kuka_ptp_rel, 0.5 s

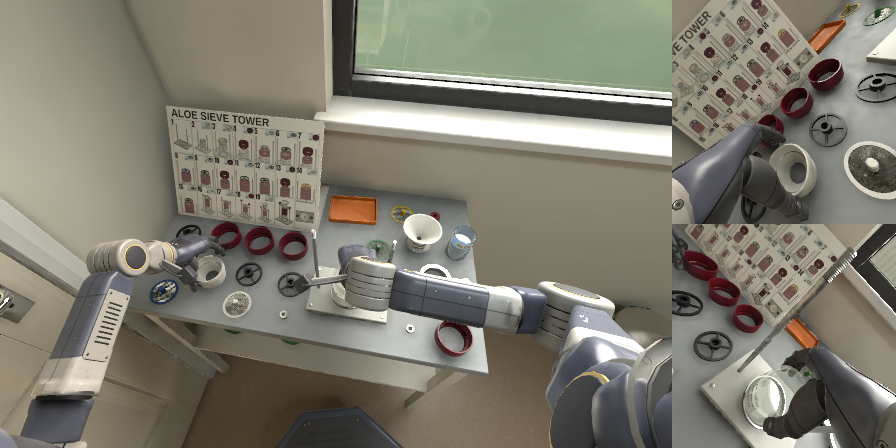R joints 39 47 -103 111 9 -86 75, 420 -63 80, 1 -1 -100, 100 0 1, 70, tips 16 5 125, 23 90 125, 5 91 125, -10 43 56, -22 42 51. L joints 72 33 -75 88 47 -62 -24, 503 276 38, 0 0 -100, -90 43 0, 92, tips 15 6 125, 24 -100 125, 6 -100 125, -10 -40 66, -22 -39 59. Torso joints 608. Base. Head -5 52. Camera 108 -7 683, 62 -6 -78, -9 -100 0

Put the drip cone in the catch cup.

R: PTP_REL {A1 -5.37, A2 0.72, A3 2.11, A4 -0.96, A5 -0.45, A6 -6.01, A7 -0.60}
R: GRIP(55.5)
L: PTP_REL {A1 0.14, A2 -0.10, A3 -0.08, A4 0.17, A5 -0.10, A6 -0.04, A7 0.02}
L: GRIP(91.6)
